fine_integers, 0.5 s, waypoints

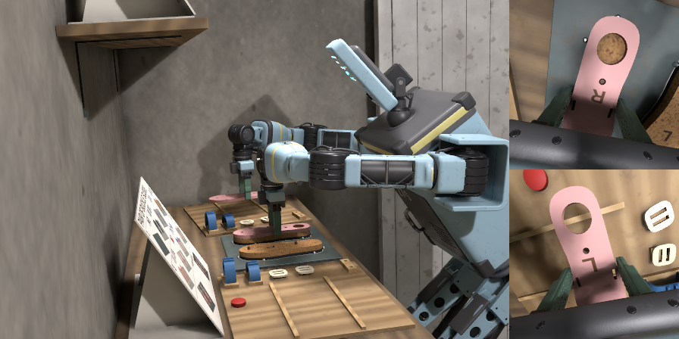R 544 -399 83, 0 0 -100, -10 100 0, 66. L 499 -97 44, 0 0 -100, -2 100 0, 65. Base. Camera 793 1574 559, -14 -97 -19, -99 16 -6
54382,-39853,8316,-1541,31354,-6,6588,49942,-9715,4393,-304,31390,-12,6544,0,0,0

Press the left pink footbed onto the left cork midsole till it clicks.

54384,-39853,8316,-1574,31369,-16,5729,49942,-9717,4292,-302,31392,-17,8035,-8,0,1
